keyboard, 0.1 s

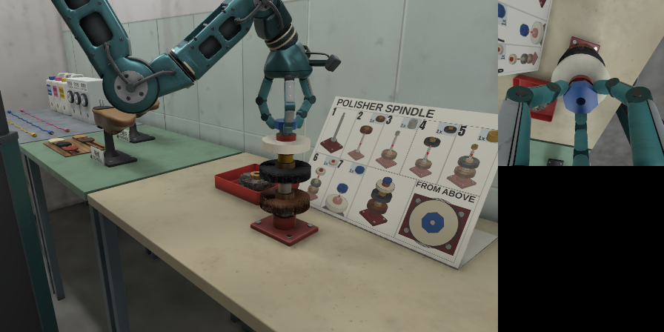R 75 145 732, 0 100 0, -87 0 -50, 40, tips 0 -28 151, 24 14 151, -25 15 151. Base. Camera 389, 0 31 95, 100 1 0

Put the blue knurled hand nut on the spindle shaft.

> x1 index 2 0 0 middle -2 0 0
